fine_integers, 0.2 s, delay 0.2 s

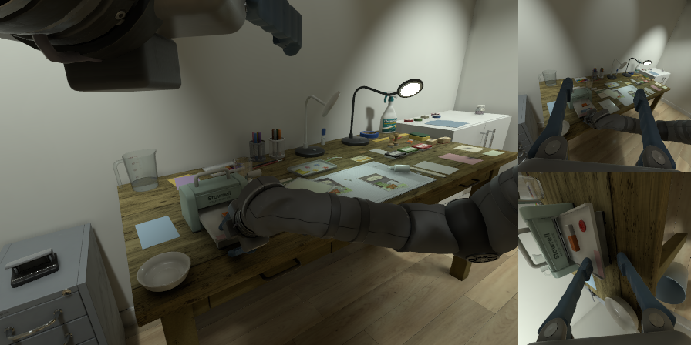R 651 -250 801, 68 -28 -68, -63 25 -74, 51. L 439 -52 1204, 53 -85 -7, -85 -53 0, 124. Camera 251 123 1172, 59 -73 -35, -79 -61 -5
65131,-24974,80081,-14144,20958,-9217,5100,43877,-5201,120380,16709,-9266,15562,12400

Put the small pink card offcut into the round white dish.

65212,-24980,80211,-13931,20579,-9563,1100,43868,-5205,120387,16708,-9263,15563,12400
